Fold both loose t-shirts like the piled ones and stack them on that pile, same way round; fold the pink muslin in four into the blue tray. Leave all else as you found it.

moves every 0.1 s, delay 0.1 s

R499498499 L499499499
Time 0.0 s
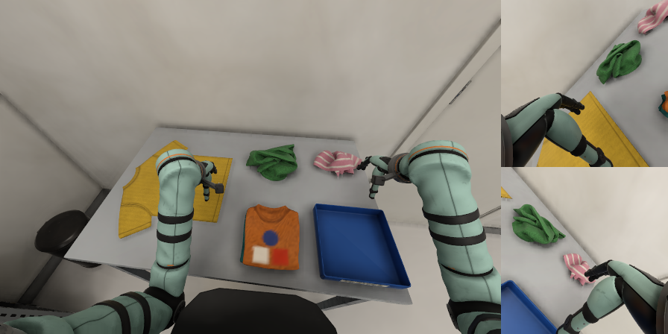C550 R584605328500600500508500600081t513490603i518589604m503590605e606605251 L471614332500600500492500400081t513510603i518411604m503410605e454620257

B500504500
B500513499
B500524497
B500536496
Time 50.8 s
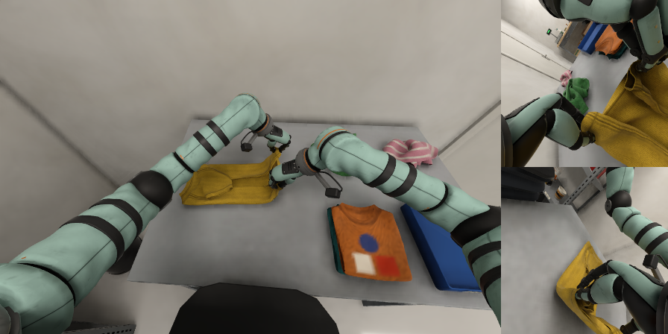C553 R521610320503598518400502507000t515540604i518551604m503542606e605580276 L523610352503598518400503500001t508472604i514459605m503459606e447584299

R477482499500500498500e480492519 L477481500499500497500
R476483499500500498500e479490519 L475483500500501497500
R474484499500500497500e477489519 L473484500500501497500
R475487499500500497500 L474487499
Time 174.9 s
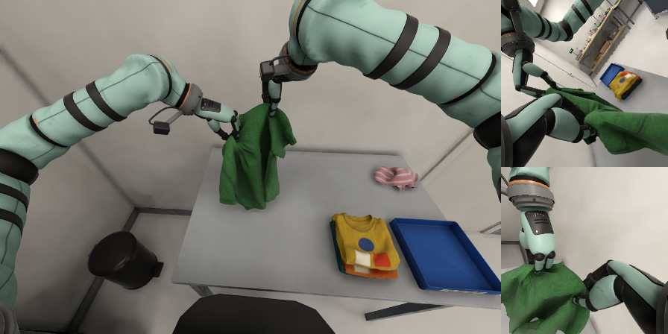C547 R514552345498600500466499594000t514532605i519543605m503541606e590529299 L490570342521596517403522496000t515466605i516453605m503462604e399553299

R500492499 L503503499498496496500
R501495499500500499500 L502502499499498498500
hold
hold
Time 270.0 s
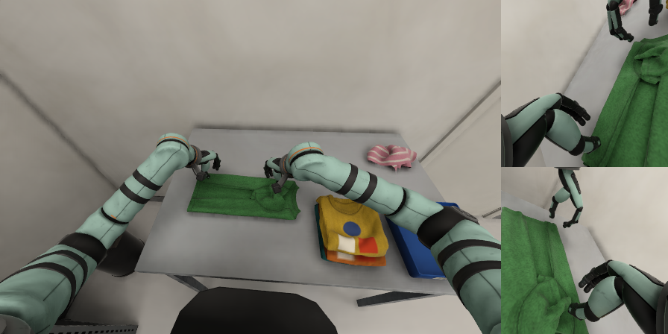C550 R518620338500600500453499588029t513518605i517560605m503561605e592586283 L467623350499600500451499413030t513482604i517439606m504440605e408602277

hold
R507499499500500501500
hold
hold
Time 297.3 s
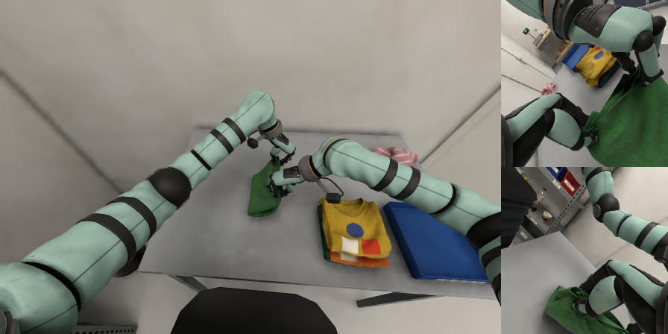C550 R519609319487599502402487514003t511526605i516541605m503542606e609576277 L524609348487599503402487514004t513475605i518459605m504459606e458580303

R481475496499504495500 L484474494498504495500
R481475495499505495500 L485474494499505495500
R482476494499505496500 L487476494498505495500
R484478495500504496500 L489478494498505496500m500507496
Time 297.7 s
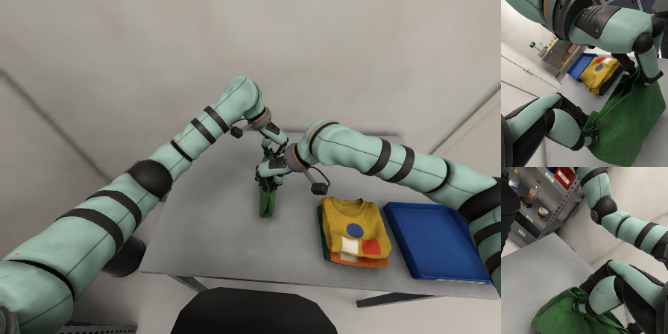C550 R511599317495600500402495521003t511526605i516540605m503542606e604567286 L518599346495600502402495520004t513475605i518458605m504459606e448577306

R487483496500503497500 L491482495499504497500
R491488496499503498500 L494487496499503498500
R495492497 L497492497m501506497
L498496498500501499500
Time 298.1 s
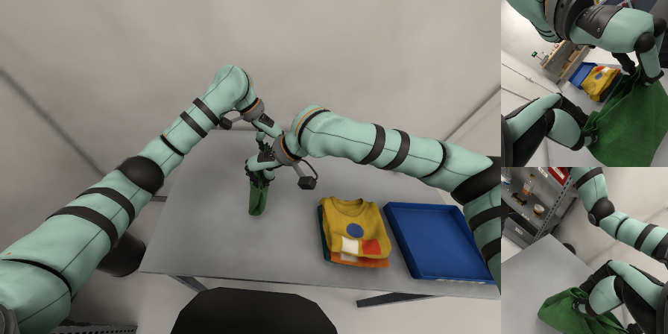C550 R506593316500600500403500526003t510526605i516540605m503542606e599560292 L515593344499600500403499525003t513475605i518458605m503459605e444575306

hold
hold
hold
R499499499501500499500
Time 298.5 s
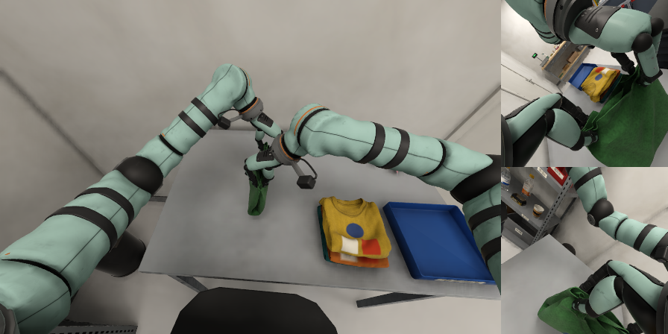C550 R506593316499600500403499526003t510526605i516540605m503542606e599560292 L514592344500600500403500526004t513475605i518458605m503459606e443575306

L501499499
R500498499500500500500 L501499500
hold
hold
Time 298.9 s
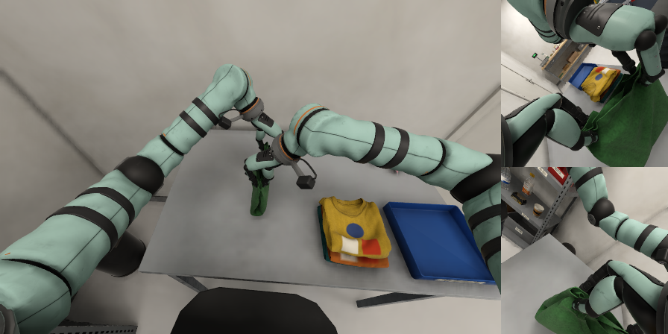C550 R506593316500600500403500526003t510526605i516540605m503542606e598559292 L515593344500600500403500526004t513475605i518458605m503459606e444575307

hold
hold
hold
hold
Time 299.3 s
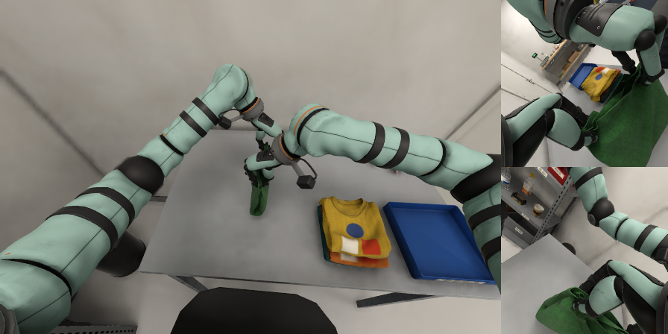C550 R506593316500600500403500526003t510526605i516540605m503542606e598559292 L515593344500600500403500526004t513475605i518458605m503459606e444575307

hold
hold
hold
hold
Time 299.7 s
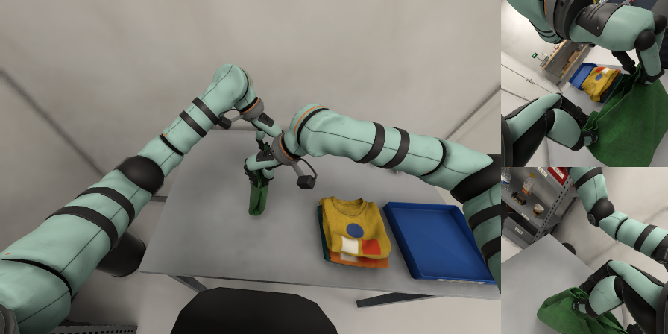C550 R506593316500600500403500526003t510526605i516540605m503542606e598559292 L515593344500600500403500526004t513475605i518458605m503459606e444575307

hold
hold
hold
hold
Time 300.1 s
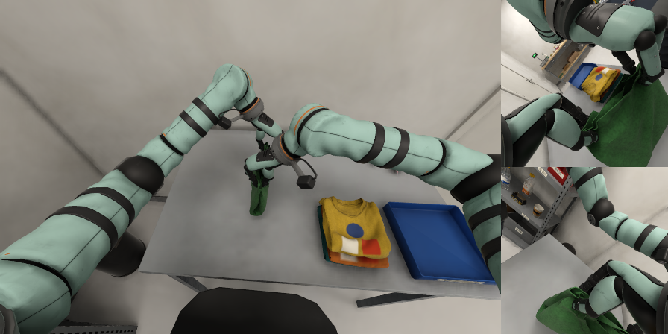C550 R506593316500600500403500526003t510526605i516540605m503542606e598559292 L515593344500600500403500526004t513475605i518458605m503459606e444575307

hold
R496496497499503500500 L500496496500502500500
R492494496499506500500 L499493493500505500500
R489492495498508500500 L498491491501508500500
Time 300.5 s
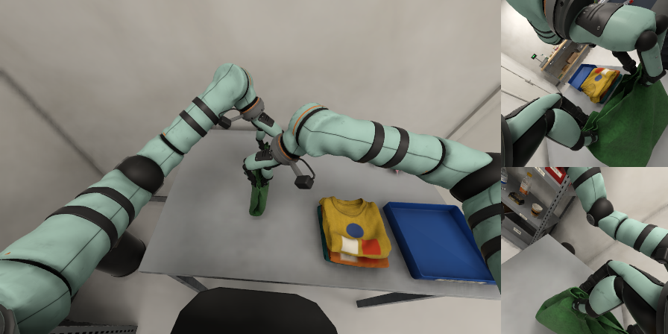C550 R505592315500600499404500529003t510526605i516540605m503542606e598559292 L515592344500600500404500528004t513475605i518458605m503459606e444574307

R486490494498510500500 L498490488501510499500
R485489494498512500500 L498489486501511499500
R484489493497513500500 L498489485501512499500
R484489493497513500500 L498489484500513500500
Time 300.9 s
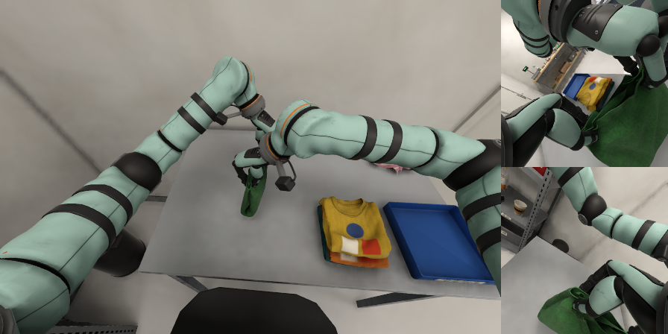C550 R499588313499600496410501544003t510526605i516540605m503542606e594555295 L514588339501600502410500543003t514475605i518458605m503459606e443573307

R485490493497513500500 L497490483500513500500
R485491492497513501500 L497491482501512499500
R486491492497513501500 L497492482501512499500
R486492492497513500500 L497492482501512500500
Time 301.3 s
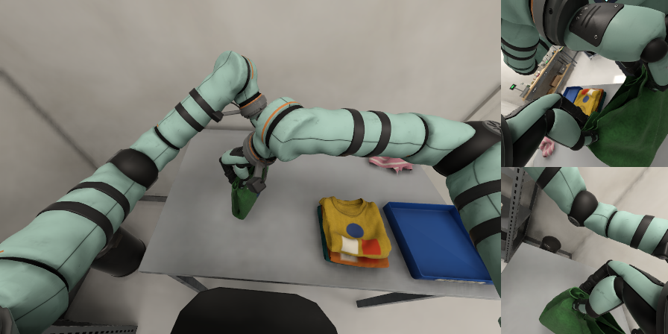C550 R492584310498600491421504561002t510526605i516540605m503542606e587549299 L513584332503600503419500559003t514475605i518458605m503459606e442571308

R487494492497513500500 L497493481501512500500
R487495492497513500500 L496495480500513499500
R487495491497513500500e482490504 L496496480500513499500
R488495491497514500500e483491504 L495496479501512500500
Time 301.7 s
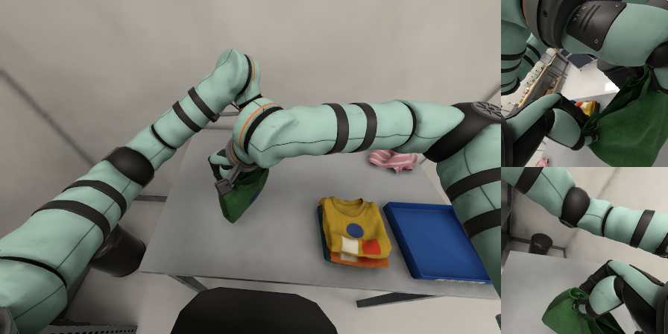C550 R486582307496599487435507575002t509526605i516540605m503542606e579542301 L512582323505600504432500574003t514475605i518458605m503460605e440570308

R489496491497513499500e481487503 L495496477501512500500
R489496492496513499500 L495496477500512500500
R489495492496513499500 L494495477500512499500e498501499
R489497490496513499500 L493496475500512499500e497502498
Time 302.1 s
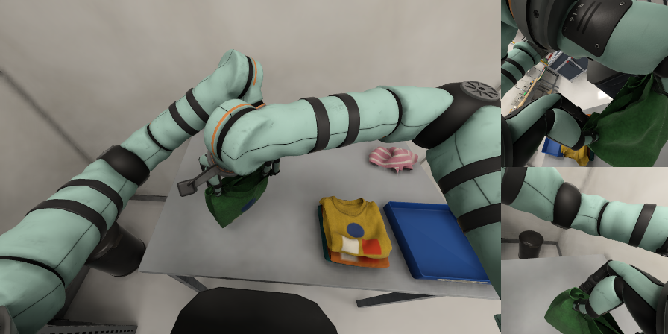C550 R481581304494598482452513587002t509526605i516540605m503542606e571536302 L509581314506600505447499585003t515475605i518458605m503460605e438569308

R489497490497513499500 L493497474501512500500e496500499
R490497490496513498500 L493498474501512500500e496500500
R491497490496512498500 L493498474500512500500e496501500
R492497492496511498500 L493497476500511500500e497500500
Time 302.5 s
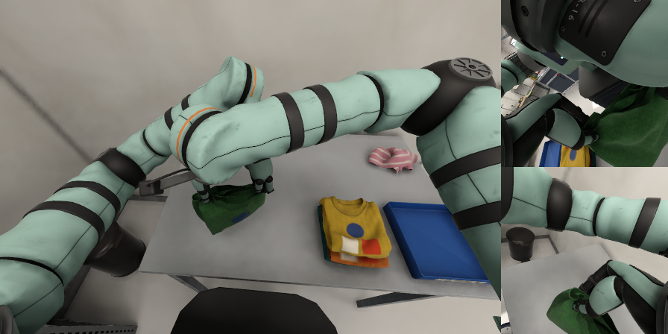C550 R477580300492597478470519594002t509526605i516540605m503542606e562529302 L506580303508600505463498593003t515474605i518458605m503460605e436570308

R494498493497510499500 L494498479501510500500
R496499493498507499500 L496499483500507500500
R497498495498505499500 L497498488500505500500
R499498497499503500500 L499498493
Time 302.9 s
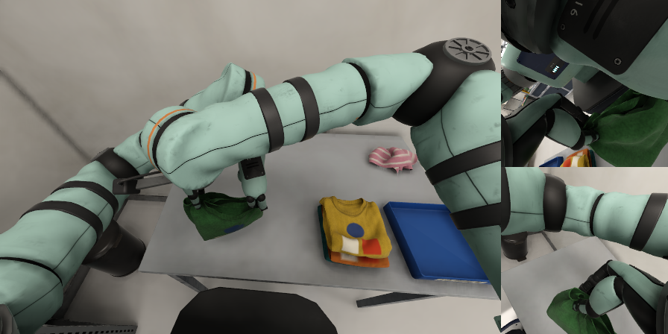C550 R474580297491596475483524596002t509526605i516540605m503542606e555524301 L504580295509599505476497597003t515474605i518458605m503460605e435570308

hold
R501499499
hold
hold
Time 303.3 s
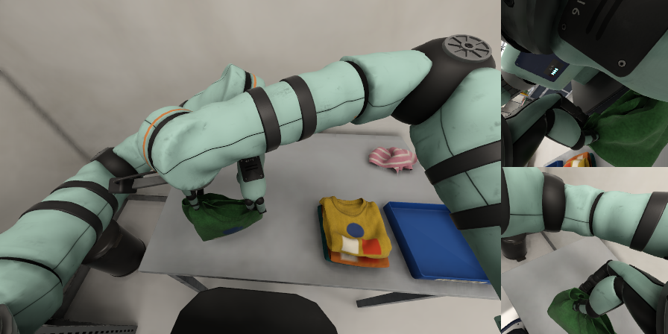C550 R474580297490596474485524596002t509526605i516540604m503542606e554523300 L503580294509599505477497597003t515474605i518458605m503460605e435570308

hold
hold
R502499498 L501499499
hold
R501498499
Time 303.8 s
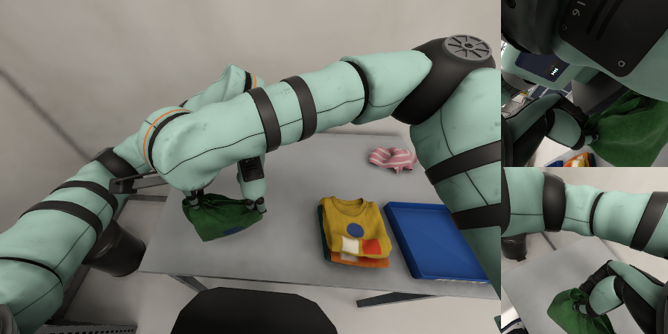C550 R474580296490596474485524596002t509526605i516540604m503542606e554523301 L504580294509599505477497597003t515474605i518458605m503460605e435570308

hold
hold
B500499500
B500494500
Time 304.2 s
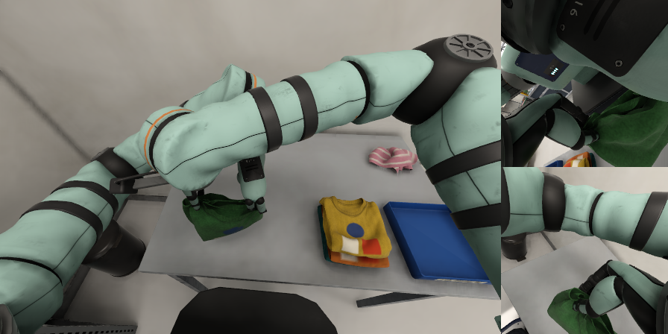C550 R474580297490596474485524596002t509526605i516540604m503542606e554523301 L504580294509599505477497597003t515474605i518458605m503460605e435570308

B499485500
L504498498500500500500 B499475500
B499466500
B498457499
